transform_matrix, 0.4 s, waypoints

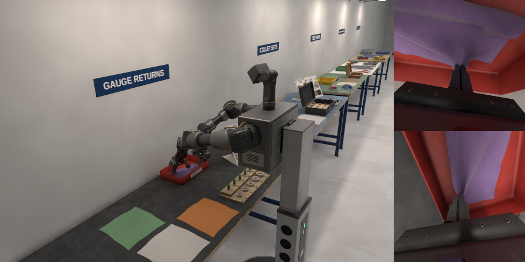R 621 -133 31, 17 1 -99, 99 3 17, 2. L 739 30 31, 53 -8 -85, 15 99 0, 2. Base. Camera -546 1344 985, 59 -73 -34, -79 -61 -5
right matrix: -0.033 0.985 0.169 0.621 0.999 0.032 0.011 -0.133 0.006 0.169 -0.986 0.031; gripper: 0.002
left matrix: -0.837 0.147 0.527 0.739 0.123 0.989 -0.080 0.030 -0.534 -0.002 -0.846 0.031; gripper: 0.002
base: 0.000 0.000 0.000

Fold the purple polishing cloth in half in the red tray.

right matrix: -0.033 0.985 0.169 0.621 0.999 0.031 0.011 -0.133 0.006 0.169 -0.986 0.032; gripper: 0.003
left matrix: -0.843 0.138 0.521 0.727 0.119 0.990 -0.070 0.030 -0.525 0.003 -0.851 0.064; gripper: 0.003
base: 0.000 0.000 -0.001
